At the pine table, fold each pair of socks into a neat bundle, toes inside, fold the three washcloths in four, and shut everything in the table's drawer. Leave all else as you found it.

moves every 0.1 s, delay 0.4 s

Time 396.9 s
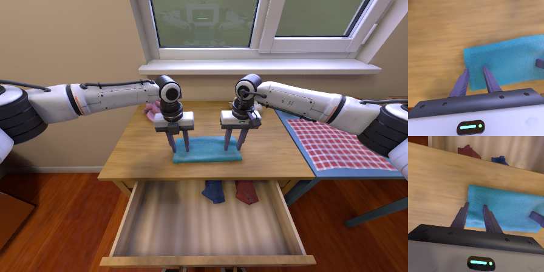C545 R528614345496600500400496495042e588544296 L475614343503600500600497505042e414536298 E500545

R497503500500500500490 L503505499500500500494
R497503500 L503504499
R497504500500500500496 L502504500499501500494
R497503500 L503505500
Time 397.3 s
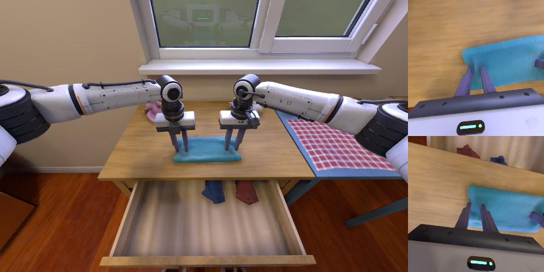C545 R527614345496600500400496495029e587544296 L476614343503600500600497506026e415536299 E500545

R497503500499500500494 L503505500499500500493
R497504500 L503504499
R497504500500500500496 L503505499500500500493
R497503500 L504505499500500500494
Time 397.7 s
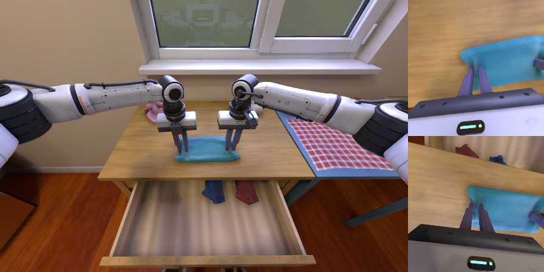C545 R526614345496600500400496495016e586544297 L477614343503600500600497505017e416536299 E500545

R497504500 L503505500499500500495
L503505500499501500495
L502505499500501500495
L501504499
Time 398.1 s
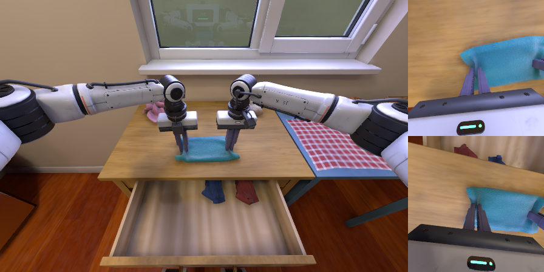C545 R525614345497600500400497495006e585544297 L478614344503600500600497506010e417536299 E500545

L500504499499500500500
hold
hold
hold
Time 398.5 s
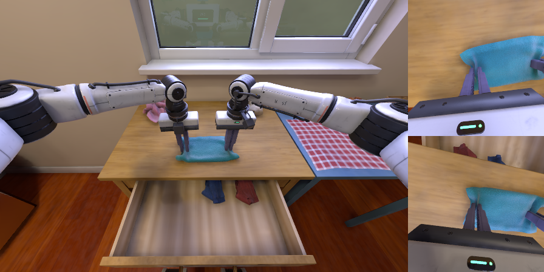C545 R524614345497600500400497495006e584544297 L479614344503600501600497505010e417536299 E500545

L501505499
hold
R500505500
hold
hold
R499504500
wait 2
L500504499
